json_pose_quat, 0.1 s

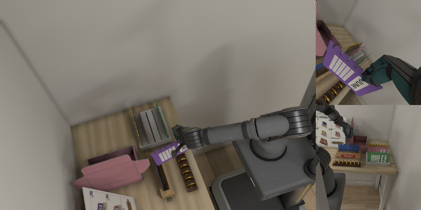R 414 -89 1051, 0 -3 -100, 15 -99 3, 0, tips 13 33 105, 17 44 106, 3 44 105. Base. Camera 544 518 2195, -7 -57 -82, -95 29 -12
{"arm": {"position": [0.414, -0.089, 1.051], "rotation": [0.015, 0.997, 0.074, -0.002], "gripper": 0.000, "thumb": [0.013, 0.033, 0.105], "index": [0.017, 0.044, 0.106], "middle": [0.003, 0.044, 0.105]}, "base": [0.000, 0.000, 0.000]}

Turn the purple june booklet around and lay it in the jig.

{"arm": {"position": [0.425, -0.082, 1.059], "rotation": [0.020, 0.955, 0.295, 0.005], "thumb": [0.014, 0.041, 0.102], "index": [0.017, 0.038, 0.104], "middle": [0.004, 0.042, 0.104]}}
